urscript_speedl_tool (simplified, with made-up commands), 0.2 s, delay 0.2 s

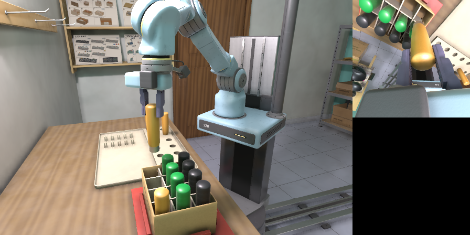R -45 155 482, -2 100 -5, -88 0 48, 30. Camera 427, -1 33 94, 100 2 0

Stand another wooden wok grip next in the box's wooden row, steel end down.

speedl(in_tool([0.102, -0.085, 0.148, 0.00, 0.00, 0.00]), a=5)
rq_move(169)
